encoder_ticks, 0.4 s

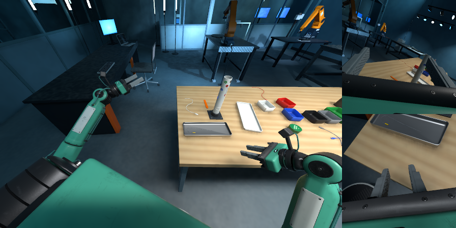R joints 16 12 1 131 54 -106 154, 496 -156 139, 37 63 -68, 86 -51 0, 37. L joints 0 47 21 109 -61 31 -43, 599 462 303, 84 -49 23, -53 -81 24, 110. Torso joints 598. Base. Camera 128 37 595, 66 31 -69, 42 -91 0
2228,2183,2055,3538,2659,843,3805,37,2049,2586,2290,3288,1355,2402,1559,110,598,0,0,2048

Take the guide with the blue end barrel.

2226,2182,2056,3538,2659,845,3804,37,2233,2574,2056,3260,1146,2386,1648,110,599,0,0,2048
